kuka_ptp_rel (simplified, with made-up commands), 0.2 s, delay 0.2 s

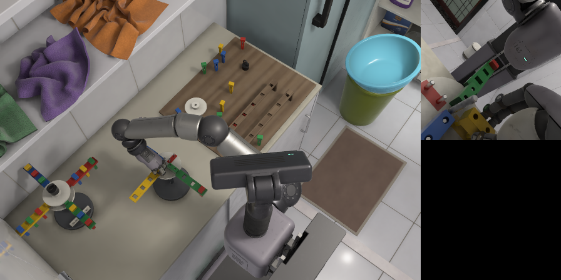R joints 130 -5 30 64 -2 -104 -152, 446 4 983, -4 2 -100, -100 -4 3, 10, tips 12 27 104, 20 50 105, 5 50 105, -8 36 47. Torso joints 700. Base. Camera -106 313 2282, 33 -34 -88, -77 -64 -4

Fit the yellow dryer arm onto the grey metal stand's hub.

PTP_REL {A1 0.06, A2 0.07, A3 0.00, A4 0.12, A5 -0.03, A6 0.03, A7 -0.01}
GRIP(0.0)
